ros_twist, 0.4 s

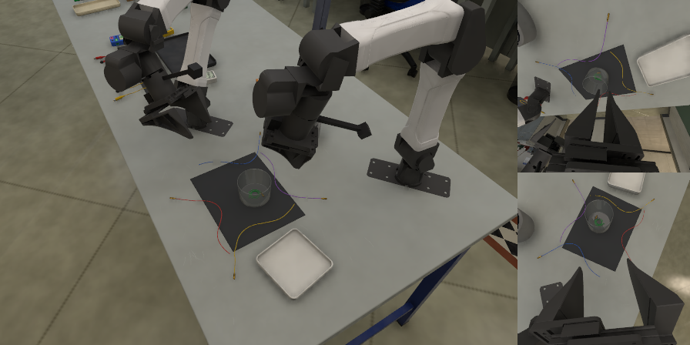R 225 -188 154, 19 53 -83, 98 -7 17, 75. L 254 59 158, -1 -31 -95, 95 28 -10, 14. Camera 750 179 697, -61 -26 -75, -37 93 -1

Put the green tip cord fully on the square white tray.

right_twist: {linear: {x: 0.000, y: 0.000, z: 0.000}, angular: {x: 0.00, y: 0.00, z: 0.00}}
right_gripper: {position: 0.075}
left_twist: {linear: {x: 0.011, y: -0.121, z: -0.062}, angular: {x: 0.23, y: -0.01, z: -1.13}}
left_gripper: {position: 0.014}
